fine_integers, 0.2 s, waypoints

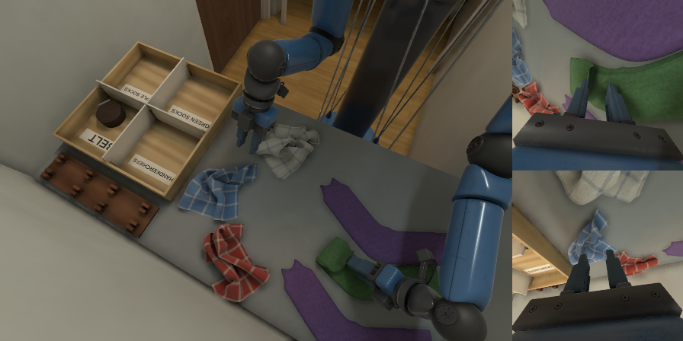R 389 -295 146, 40 -9 -91, 23 97 0, 30. L 565 65 41, -21 -53 -82, 31 76 -57, 31. Base. Camera 660 -139 731, -33 -17 -93, -36 93 -4
38934,-29510,14578,3100,27085,-620,3007,56516,6511,4077,-5577,-28388,8922,3084,0,0,0

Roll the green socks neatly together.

38910,-29526,14584,3101,27082,-618,3007,56613,6728,5098,-5654,-28844,7763,3345,0,-1,-3
